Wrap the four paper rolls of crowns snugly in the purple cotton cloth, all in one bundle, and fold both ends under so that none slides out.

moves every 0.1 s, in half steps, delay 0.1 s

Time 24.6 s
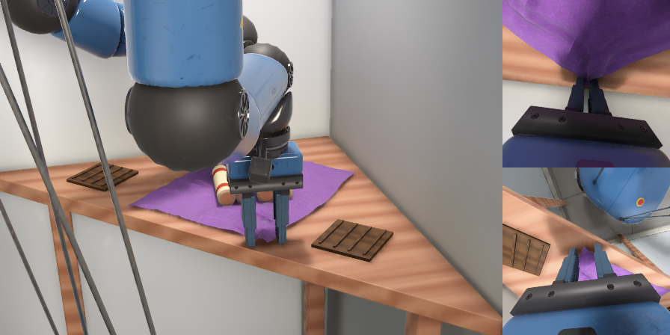C523 R502617475500600501401500485031e488545397 L488616559495593538401501485010e431536491

R499506504500500500490 L497506495498500502495
R500506502500500500490
R500504500498500500490
R500504498498500500494
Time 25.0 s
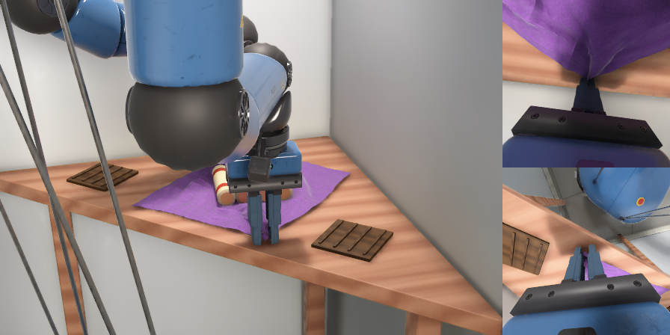C523 R501617475500600500401500485011e488545398 L488616559495593537401501485002e431536491

R500506500500500500494
hold
hold
R500502500500500500500 L500494490
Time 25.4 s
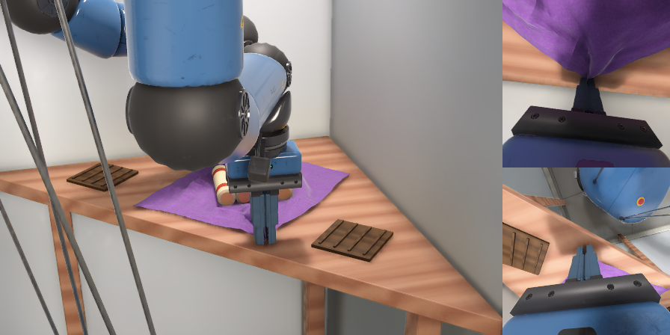C523 R502617475500600501401500485005e488545397 L487616559495593537401501485002e431536491

R500500502504500501500 L502482478496500501500
R499494504510500502490 L508460467492502499500
R499488504514500502500 L512444453490500498500
R499484504516500503500 L514434444488500498500
